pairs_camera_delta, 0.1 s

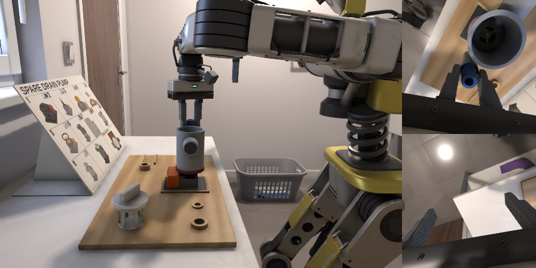R 130 -213 1093, -2 97 26, -9 25 -96, 110. L -29 -22 759, -2 97 25, -92 8 -39, 28. Base. Camera 1130, 2 -97 -26

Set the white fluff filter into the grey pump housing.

L: position x=+0 y=-15 z=-5
